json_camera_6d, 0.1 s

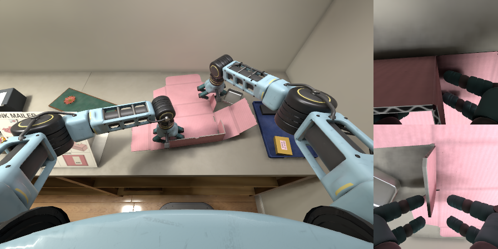R 119 -147 760, -4 29 96, -99 12 -8, 29, tips 19 -23 109, 19 23 109, -19 24 110, -19 -23 110. L -77 68 676, 0 53 85, -100 6 -4, 20, tips 19 18 109, 19 -18 109, -19 -18 109, -19 18 109. Base. Head 0 58. Camera 605, 0 -53 -85
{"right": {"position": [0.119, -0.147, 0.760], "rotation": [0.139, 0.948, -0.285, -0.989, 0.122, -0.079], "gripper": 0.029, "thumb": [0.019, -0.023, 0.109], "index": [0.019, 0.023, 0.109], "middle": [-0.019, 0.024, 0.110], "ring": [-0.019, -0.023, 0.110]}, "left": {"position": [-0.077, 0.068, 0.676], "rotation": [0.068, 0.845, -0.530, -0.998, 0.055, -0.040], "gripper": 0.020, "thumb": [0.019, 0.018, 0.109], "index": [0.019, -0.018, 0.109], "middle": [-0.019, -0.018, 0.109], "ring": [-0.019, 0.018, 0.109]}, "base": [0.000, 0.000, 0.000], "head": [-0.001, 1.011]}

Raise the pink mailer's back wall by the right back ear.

{"right": {"position": [0.119, -0.147, 0.761], "rotation": [0.139, 0.948, -0.287, -0.990, 0.122, -0.078], "gripper": 0.021, "thumb": [0.019, -0.018, 0.109], "index": [0.019, 0.018, 0.109], "middle": [-0.019, 0.020, 0.109], "ring": [-0.019, -0.019, 0.110]}, "left": {"position": [-0.079, 0.076, 0.686], "rotation": [0.067, 0.849, -0.525, -0.998, 0.056, -0.037], "gripper": 0.025, "thumb": [0.018, 0.023, 0.114], "index": [0.019, -0.019, 0.110], "middle": [-0.019, -0.019, 0.110], "ring": [-0.019, 0.018, 0.110]}, "base": [0.000, 0.000, 0.000], "head": [-0.001, 1.011]}
